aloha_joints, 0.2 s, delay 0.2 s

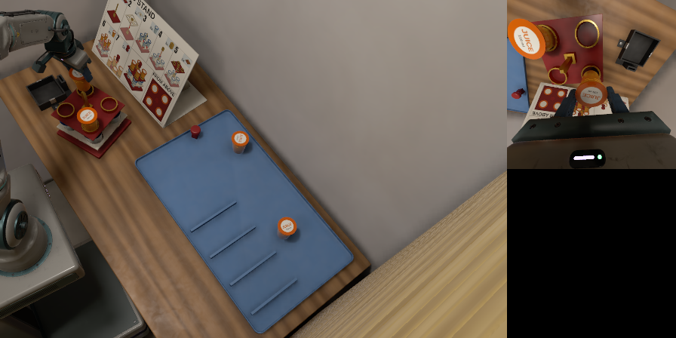R joints -55 23 -6 107 -2 41 23, 396 388 210, 15 8 -98, -48 88 0, 56. Torso joints 542. Base. Camera 262 -564 1330, 33 34 -88, 85 -52 12
[-0.962, 0.408, -0.096, 1.863, -0.041, 0.709, 0.404, 0.51, 0.542, 0.000, 0.000, 0.000]

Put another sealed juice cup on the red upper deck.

[-0.958, 0.457, -0.093, 1.890, -0.041, 0.633, 0.407, 0.42, 0.542, 0.000, 0.000, 0.000]
